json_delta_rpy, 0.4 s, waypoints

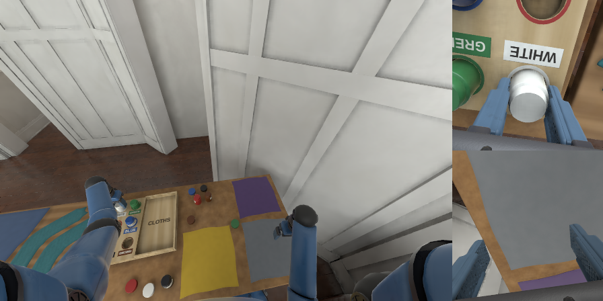R 336 -287 115, 0 0 -100, 0 100 0, 94. L 534 580 55, 0 0 -100, -13 99 0, 41. Base. Camera 132 -4 875, 71 -2 -70, -4 -100 0

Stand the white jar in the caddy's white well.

{"right": {"position": {"x": 0.3, "y": 0.4, "z": 0.2}, "rotation": {"roll": 0.0, "pitch": 0.1, "yaw": 0.0}}, "left": {"position": {"x": -0.2, "y": -0.4, "z": -1.0}, "grip": 0.59}, "base": {"forward": 0.0, "left": -0.1, "turn_left": 0.0}}
